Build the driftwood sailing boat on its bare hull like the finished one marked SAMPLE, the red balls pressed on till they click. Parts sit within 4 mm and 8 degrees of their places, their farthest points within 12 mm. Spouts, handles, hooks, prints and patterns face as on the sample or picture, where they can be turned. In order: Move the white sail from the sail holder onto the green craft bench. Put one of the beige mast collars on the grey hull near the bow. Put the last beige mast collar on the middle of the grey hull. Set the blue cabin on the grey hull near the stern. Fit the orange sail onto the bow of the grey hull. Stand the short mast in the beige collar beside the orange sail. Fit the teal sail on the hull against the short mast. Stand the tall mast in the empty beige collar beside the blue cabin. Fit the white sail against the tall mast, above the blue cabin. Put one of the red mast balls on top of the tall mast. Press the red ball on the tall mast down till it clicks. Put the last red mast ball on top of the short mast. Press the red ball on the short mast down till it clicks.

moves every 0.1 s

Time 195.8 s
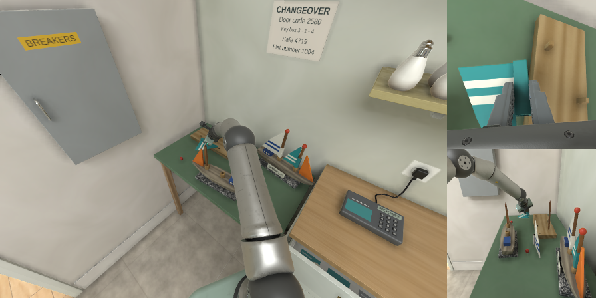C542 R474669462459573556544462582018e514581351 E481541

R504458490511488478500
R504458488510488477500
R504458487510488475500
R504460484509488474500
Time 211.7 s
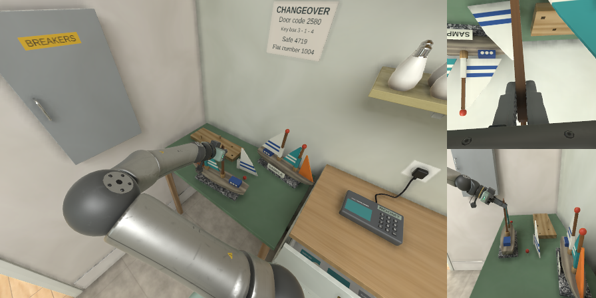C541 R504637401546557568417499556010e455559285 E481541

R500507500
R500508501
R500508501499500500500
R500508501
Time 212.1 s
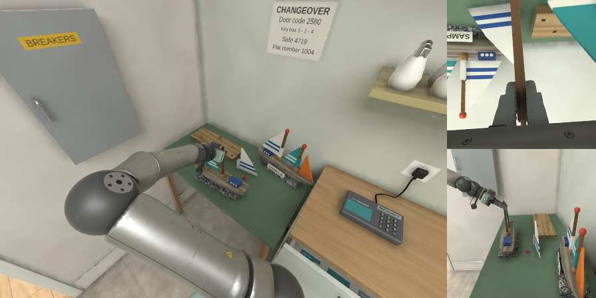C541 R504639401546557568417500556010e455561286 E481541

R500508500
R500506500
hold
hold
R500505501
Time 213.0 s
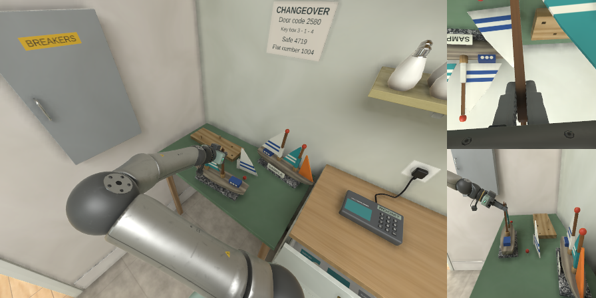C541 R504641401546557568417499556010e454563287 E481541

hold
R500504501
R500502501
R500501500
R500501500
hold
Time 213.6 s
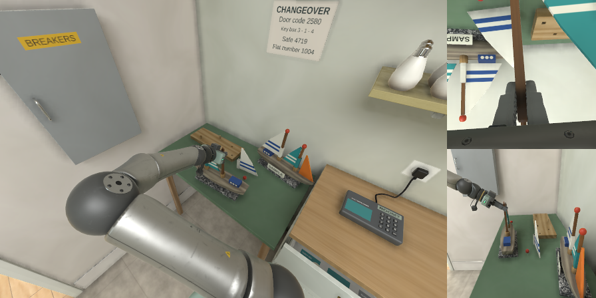C542 R504641401546557568417500556010e454562286 E481541

hold
R500501500500500500526
hold
hold
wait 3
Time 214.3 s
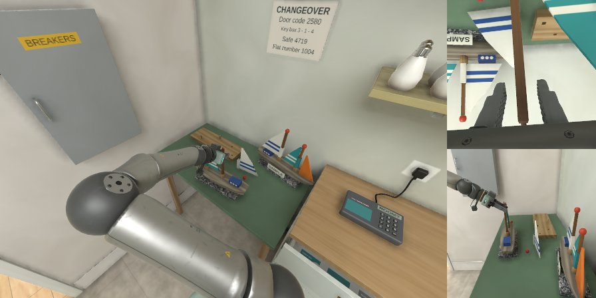C542 R504641401546557568417500556036e454562286 E481541

R500494500
R500487500
R500477500
R500468500499500500500
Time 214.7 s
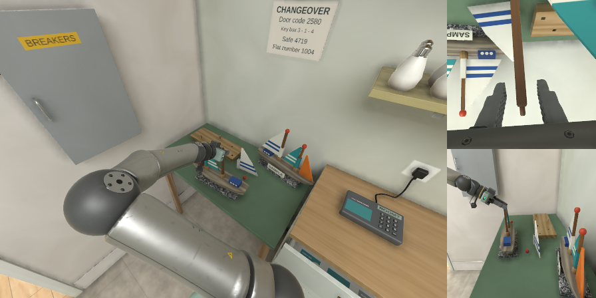C542 R504635401546557568417499556036e456558284 E481541

R502465500498503501500e523472495
R504467502497506502500
R509477508495511504500
R515489512493515506500
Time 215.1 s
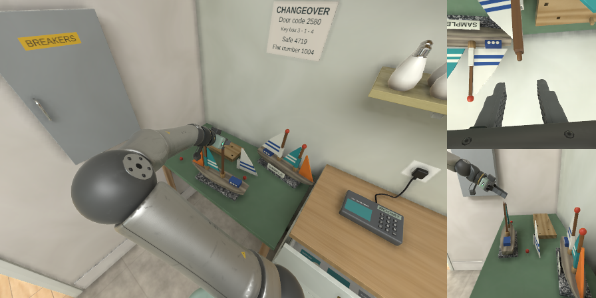C541 R506622403550562560423500564036e467548286 E481541

R520501516491519509500
R521509516491522511500
R519513516491523511500
R516515514492523512500
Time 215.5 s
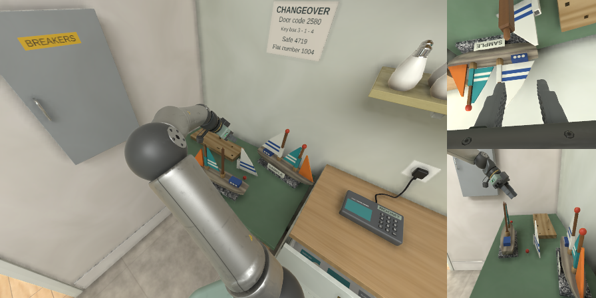C542 R514624409555577533448500585036e475549305 E481541

R515515512494523513500
R514515512495523514500
R512515512496523515500
R512516512497523515500
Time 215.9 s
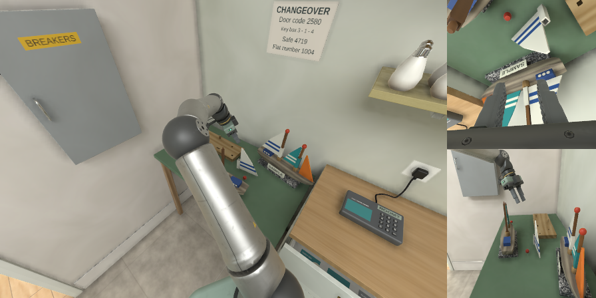C542 R521631415544589508482500598036e483557323 E481541

R511516513499523514500
R511517514500523514500
R511518514502523515500
R512519515503523515500
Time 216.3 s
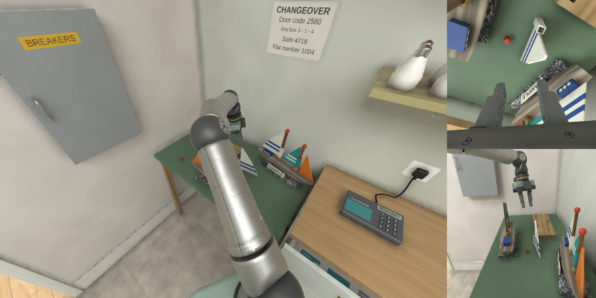C542 R526638421523597496518500598036e495565336 E481541

R512522516504522514500
R512524518505521513500
R509525514505517510500
R506524509504512507500
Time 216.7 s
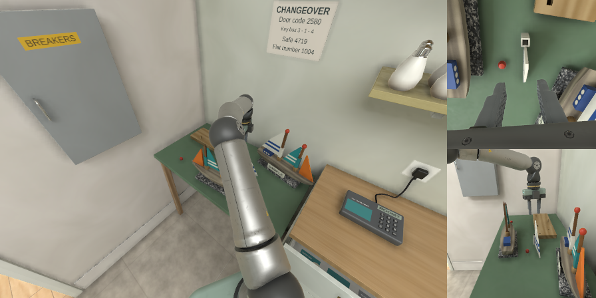C542 R530649428503600498547500588036e505571344 E481541

R502518505502507504500
R501511502501502501500
R500506500
hold
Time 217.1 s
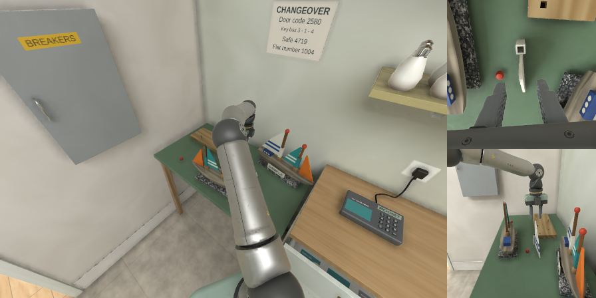C542 R531655429500600500553500585036e507573346 E481541

hold
hold
R499504500500500500496
R500509500
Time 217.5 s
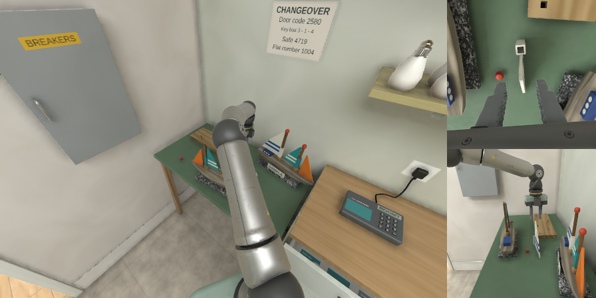C542 R531655429500600500553500585035e506573346 E481541

R500518499500501500500
R500524499
R499525500
R500522500
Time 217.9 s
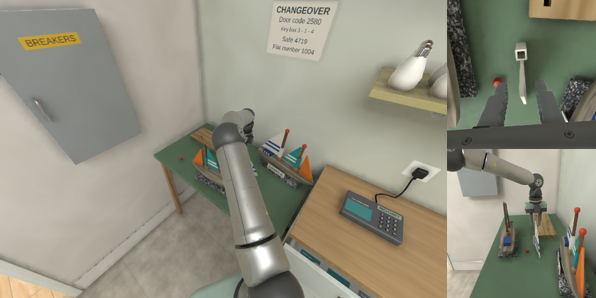C542 R531666429500600500553500585032e506577347 E481541

R501515500
R500509500
R500504500
R500501500
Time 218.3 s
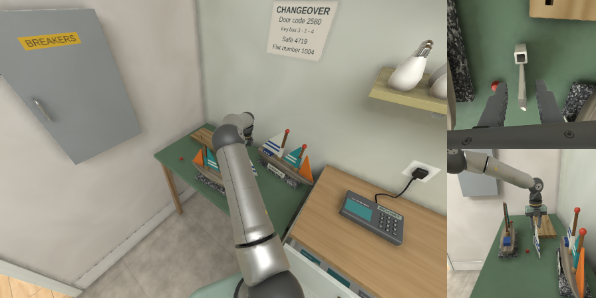C542 R531670429500600500553500585032e506579348 E481541

hold
R500500500
R500500500500500500468
hold
hold
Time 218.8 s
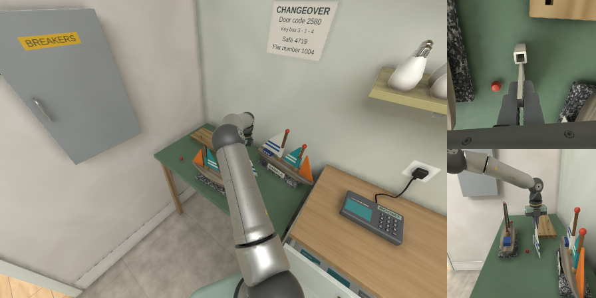C542 R531670429500600500553500585004e506579348 E481541

hold
hold
hold
R500494500
R500486500
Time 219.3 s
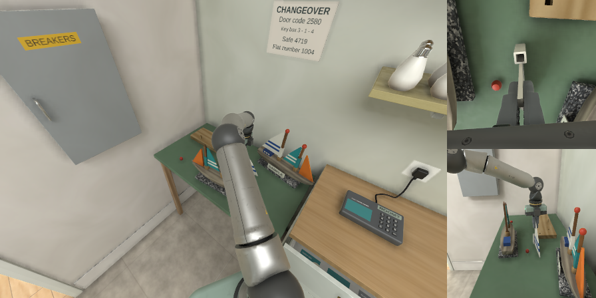C542 R531668429500600500553500585004e506579348 E481541

R500474500
R499463499e497485492
R497454496
R494450492500501500500
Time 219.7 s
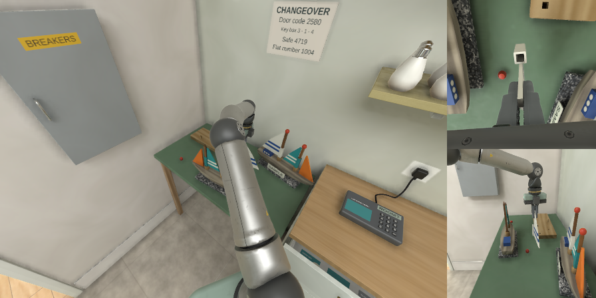C542 R530651428500600500553500584004e505572344 E481541

R493449489
R490450485
R487452482
R485454480500501500500
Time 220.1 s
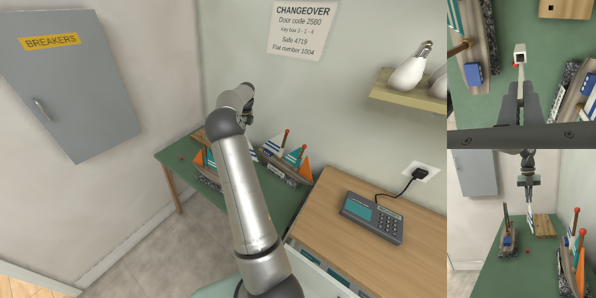C542 R525629421500600500554500584004e503559335 E481541

R484455479
R483456477
R482457475499501500500
R482458475
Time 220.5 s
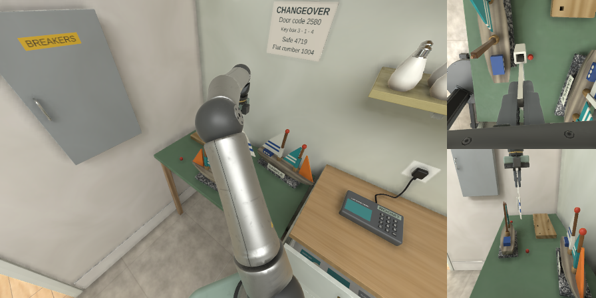C542 R517609410500600500556500583004e500548323 E481541

R482461476e494482473
R483464477
R486472480500501500500
R490480485
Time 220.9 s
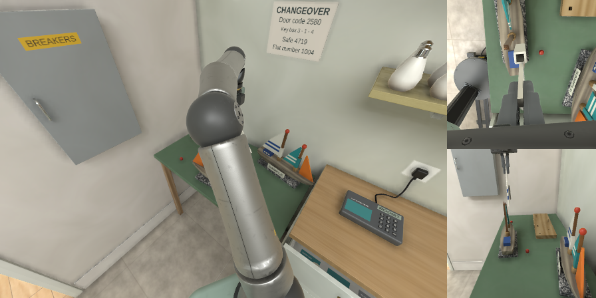C541 R510595401500600500556500583004e499540312 E481541

R493490491
R496498495
R498505498
R499507500
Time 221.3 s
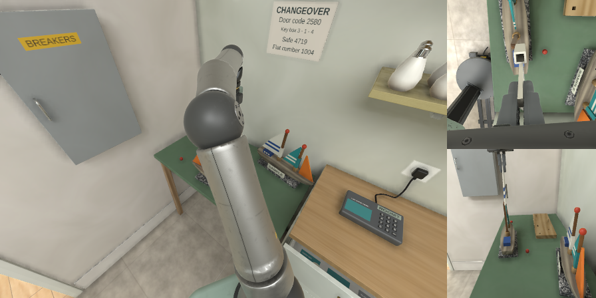C542 R509594399500600500556500583004e498538309 E481541

R500506500
R500502500
hold
hold
hold
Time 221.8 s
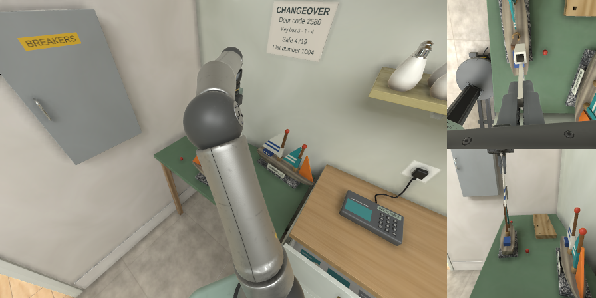C542 R509595399500600500556500583004e498538309 E481541

R498502496
R496505493
R496505492
R497504493
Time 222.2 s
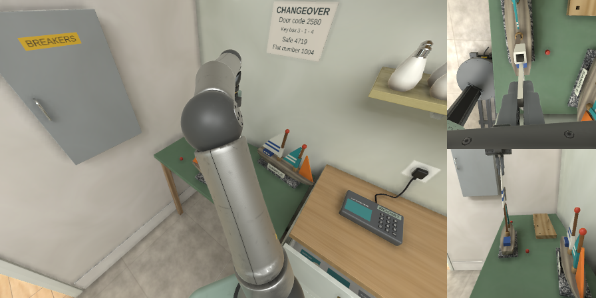C542 R507597396500600500556500583004e498537306 E481541

R498502496
hold
hold
hold
hold
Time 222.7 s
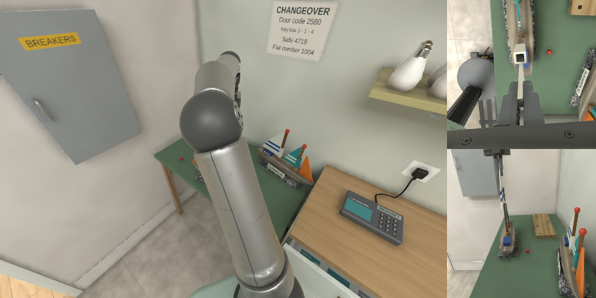C542 R507598395500600500556500583004e498536305 E481541

R500502499
R500504499
R500505500
R500505500
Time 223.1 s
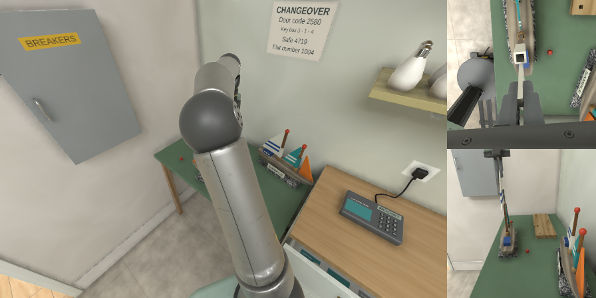C542 R507599395500600500556500583004e497537305 E481541

R500504500
R500504500
R500505500
R500505500
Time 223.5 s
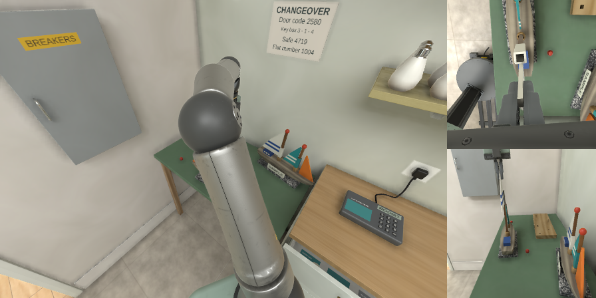C542 R507602395500600500556500583004e497537305 E481541

R501504500
R501504500
hold
hold
R500500500
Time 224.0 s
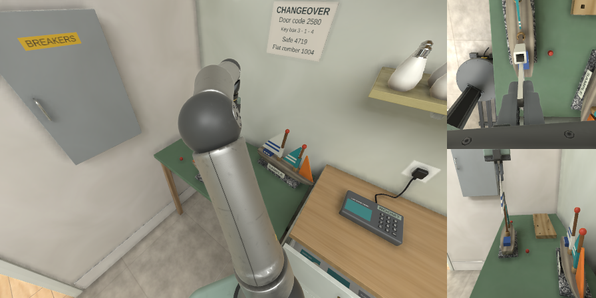C542 R507603395500600500556500583004e497537305 E481541

hold
R500501500
R500505500
R500511500
R500520500
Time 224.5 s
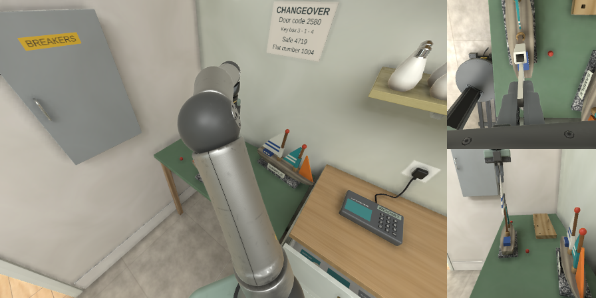C542 R507606395500600500556500583004e496537306 E481541

R499528500
R499532500
R500533500
R500533500
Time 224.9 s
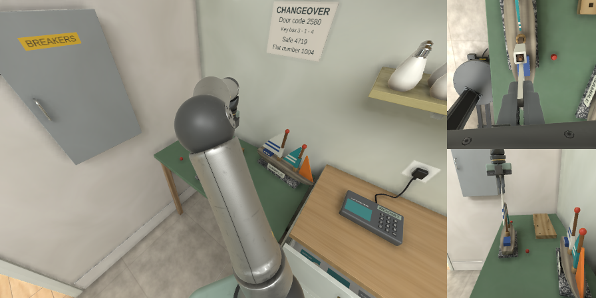C542 R507619395500600500556500583004e494539308 E481541

R499533500
R499534500
R500533500
R500529500e492511509
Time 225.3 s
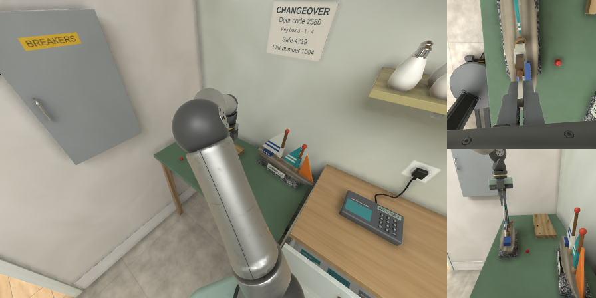C542 R507634395500600500556500583004e492543312 E481541

R500524500
R500518500
R501512500
R500508500
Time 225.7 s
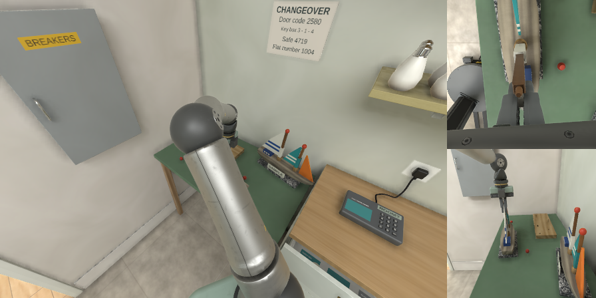C542 R507643395500600500556500583004e490546315 E481541

R500505500
R500502500
hold
hold
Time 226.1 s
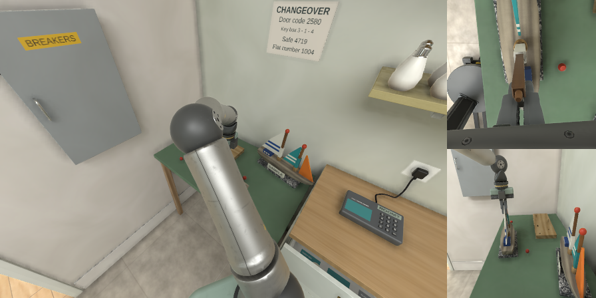C542 R507644395500600500556500583004e490547315 E481541

R500501500500500500528
hold
hold
hold
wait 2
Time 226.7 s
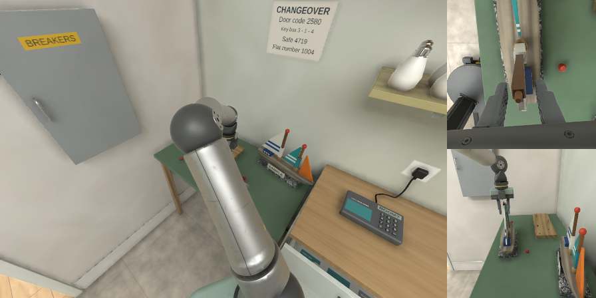C542 R507644395500600500556500583032e489547315 E481541

R499494500500500500512
R500487500
R500477500
R500469500
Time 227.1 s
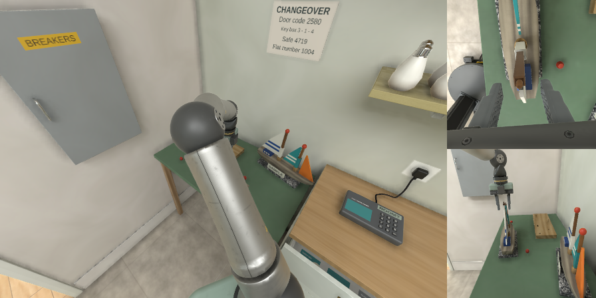C542 R506637395500600500556500583044e490545313 E481541

R501468500
R503473501500499500500
R509483505500497499500
R518494510500496499500
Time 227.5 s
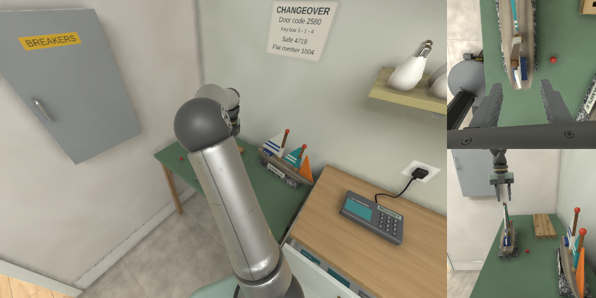C541 R509627397500600501554499584044e493542311 E481541

R527508515499493500500
R533520517499490501500
R532530517500488500500
R529537515501486500500
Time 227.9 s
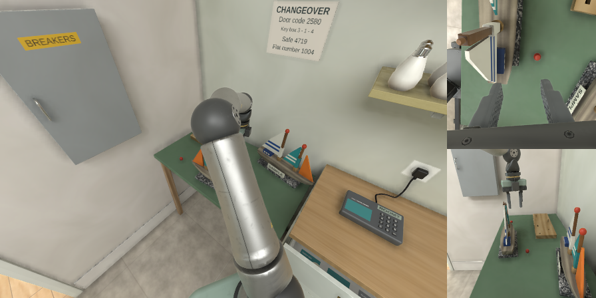C542 R522635403500600500542500591044e498547321 E481541

R524542512500485500500
R520545510500485500500
R515547508501484500500
R512548506501484500500
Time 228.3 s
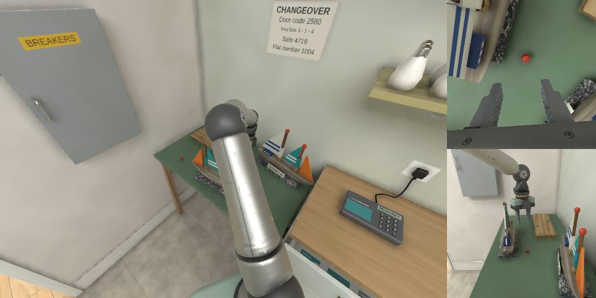C542 R531655408500600500519500598044e504555332 E481541

R509550505500485500500
R506550504500486500500
R504547502500488500500e503524518
R503544501501490500500
